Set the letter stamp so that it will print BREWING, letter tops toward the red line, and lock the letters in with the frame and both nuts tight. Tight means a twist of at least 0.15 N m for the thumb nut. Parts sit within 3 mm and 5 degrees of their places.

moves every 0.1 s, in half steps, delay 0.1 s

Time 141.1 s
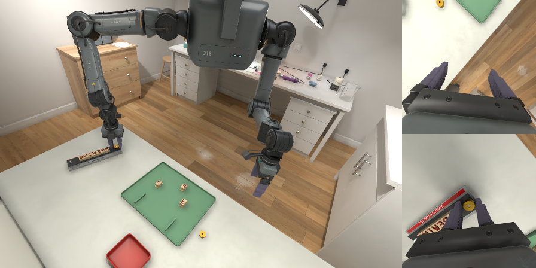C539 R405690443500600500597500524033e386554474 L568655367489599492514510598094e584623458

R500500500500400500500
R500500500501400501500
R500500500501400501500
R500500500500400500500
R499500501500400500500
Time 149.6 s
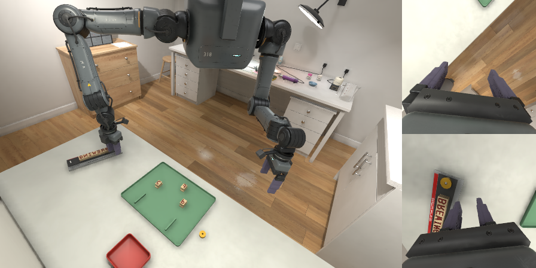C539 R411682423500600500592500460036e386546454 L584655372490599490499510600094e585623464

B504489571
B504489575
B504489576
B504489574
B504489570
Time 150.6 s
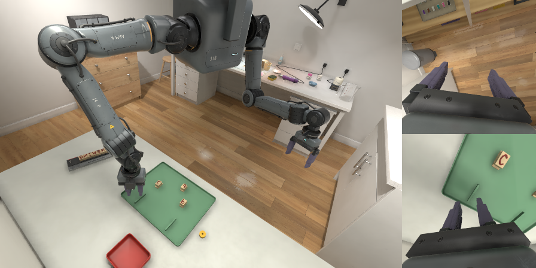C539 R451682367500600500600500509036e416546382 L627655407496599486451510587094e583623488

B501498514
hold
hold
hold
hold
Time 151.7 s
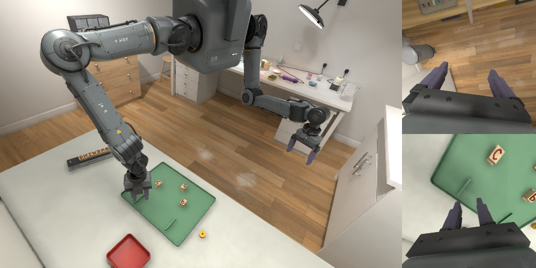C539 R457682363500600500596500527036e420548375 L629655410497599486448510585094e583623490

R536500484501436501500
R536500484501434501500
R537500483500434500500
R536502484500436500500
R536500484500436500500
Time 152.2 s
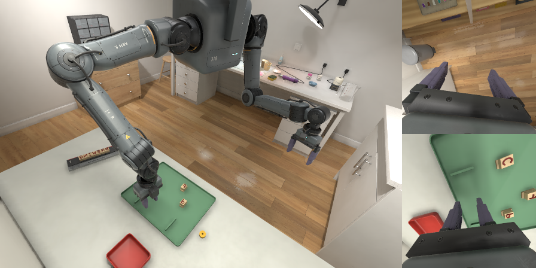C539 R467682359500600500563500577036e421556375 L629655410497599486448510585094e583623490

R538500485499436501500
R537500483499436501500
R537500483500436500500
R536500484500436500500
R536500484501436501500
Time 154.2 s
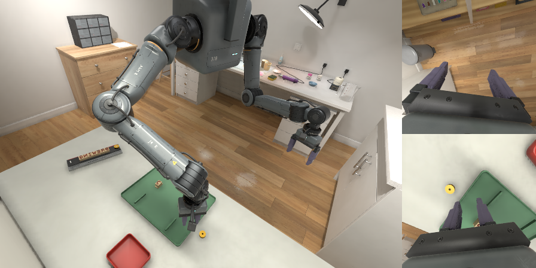C539 R508683341499600500403499476036e447582367 L629655410497599486448510585094e583623490

R537502483500436500500
R536506484500436500500
R535512486500438500500
R525524490500458500500
R513532495500480500500
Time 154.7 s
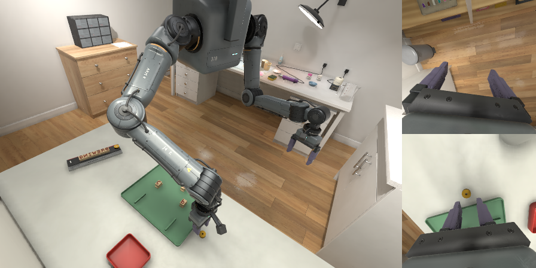C539 R518684337500600500434499425036e458584364 L629655410497599486448510585094e583623490

R503524500
hold
hold
hold
hold
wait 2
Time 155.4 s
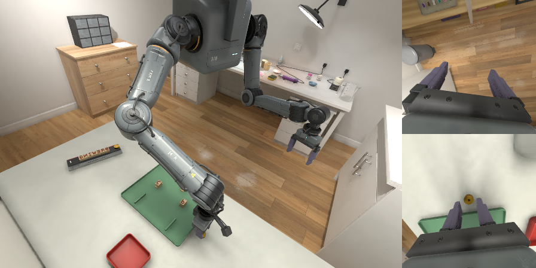C539 R520689336500600500441499419036e461586364 L629655410497599486448510585094e583623490

R501512499
R500524497500502500500
R500528500
R500526500
R500520500
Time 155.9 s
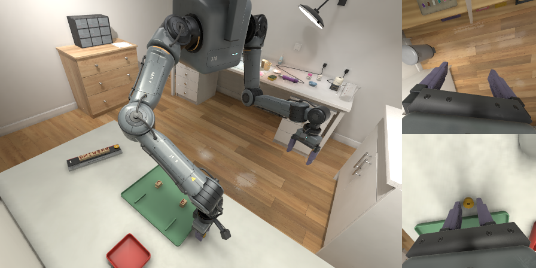C539 R520694336500600500440500420036e463588365 L629655410497599486448510585094e583623490

R500514500
hold
hold
R499500499500500500485
hold
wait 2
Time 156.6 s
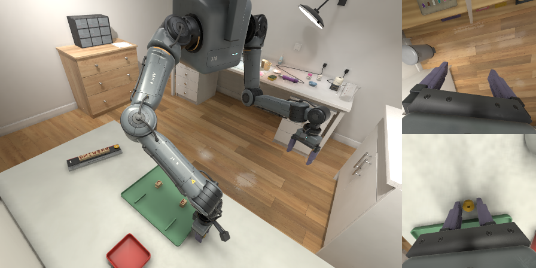C539 R520696336500600500440500420036e464590366 L629655410497599486448510585094e583623490

hold
hold
hold
hold
R499472501500502500500
R490446505
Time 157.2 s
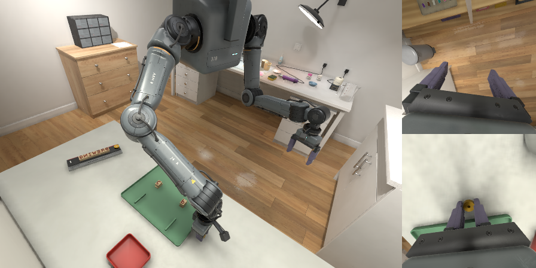C539 R520696336499600500440500420025e464590366 L629655410497599486448510585094e583623490

R460446518500506500500
R427464536500512500500
R405482549501514499500
R399494549501516499500
R400498547501516501500
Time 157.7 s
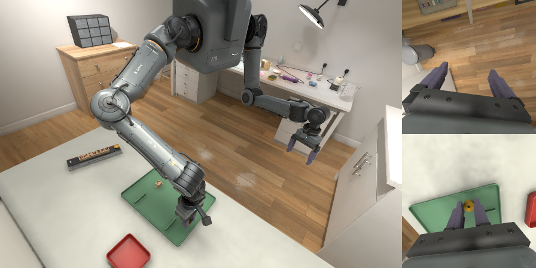C539 R503685344500600499433499426025e446580367 L629655410496599486448510585094e583623490

R402500549501516501500
R402500549500516500500
R399500549500516500500
R399500549501516499500
R399500549501514499500
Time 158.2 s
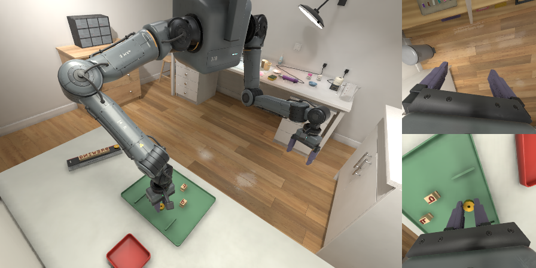C539 R475685357499600500422499437025e427564373 L629655410496599486448510585094e583623490

R399500546500516500500
R400500547500516500500
R400498547499516499500
R400498547499516499500
R399500549500514500500
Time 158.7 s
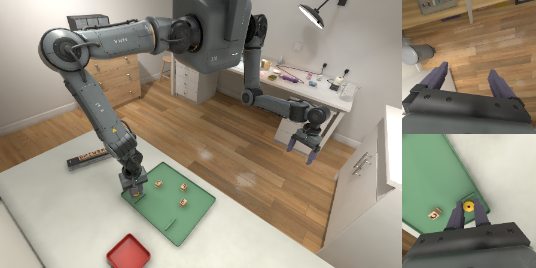C539 R444685372500600499413499451025e419544377 L629655410496599486448510585094e583623490

R401500550500514500500
R400498547500516500500
R399498549500516500500
R398500547500516500500
R399500549500516500500
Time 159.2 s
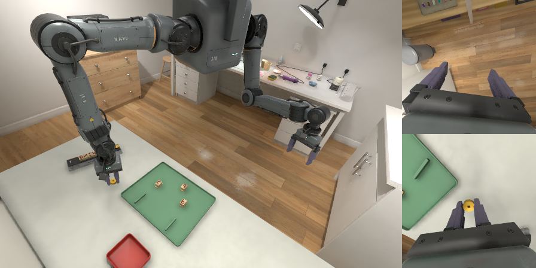C539 R419685384500600500407500463025e418539378 L629655410496599486448510585094e583623490

R402500549500516500500
R400500547499516501500
R399500549499516501500
R401498550500514500500
R400498547500514500500
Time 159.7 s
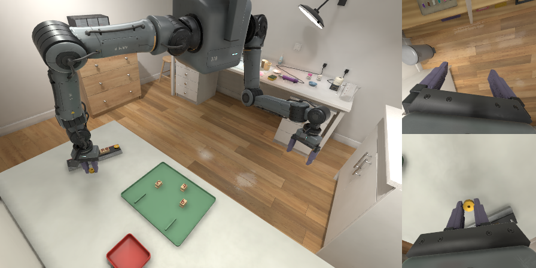C539 R391685398499600500402499478025e417545379 L629655410496599486448510585094e583623490

R400500547500516500500
R402502549500516500500
R406502547499514501500
R428504535499512501500
R453506522500508500500e491542527
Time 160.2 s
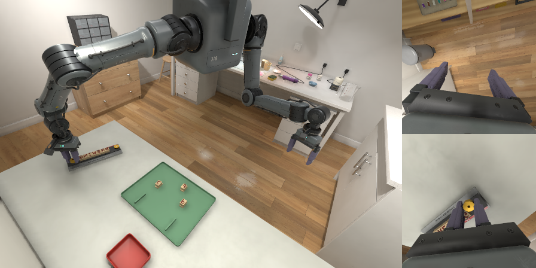C539 R365685410499600500400499492025e412560387 L629655410496599486448510585094e583623490

R478506510e498526514
hold
R499500499499500501500
R500500500
hold
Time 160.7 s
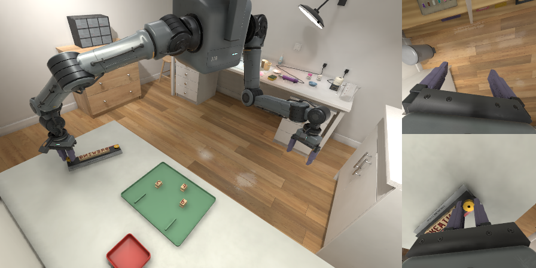C539 R360686412499600499400499495025e411566391 L629655410497599486448510585094e583623490

hold
hold
R497500497
R497504494
R500508497
R500510500
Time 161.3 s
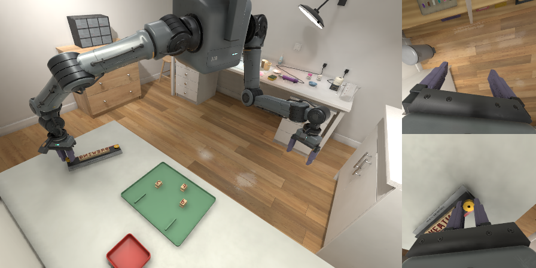C539 R360687412499600499400499494025e411566391 L629655410497599486448510585094e583623490

R500508500
R500508500
R500508500
R500508500
R500510500
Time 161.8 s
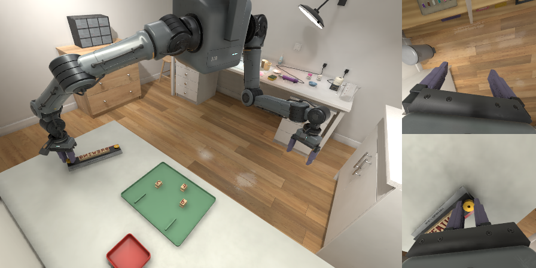C539 R360688412500600499400500495025e411567392 L629655410497599486448510585094e583623490

R499512501
hold
R500508503
hold
R500506503
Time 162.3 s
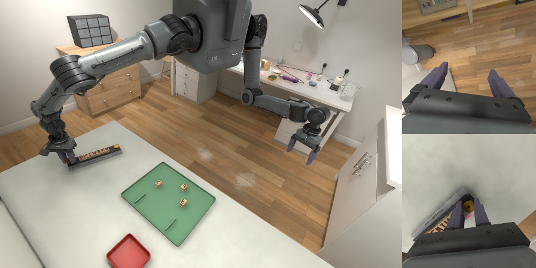C539 R360689411500600499400500495025e411568392 L629655410496599486448510585094e583623490

hold
hold
R500506503500526500504
R500506503500556500500
R500506503500578500500
R500506503500592500500
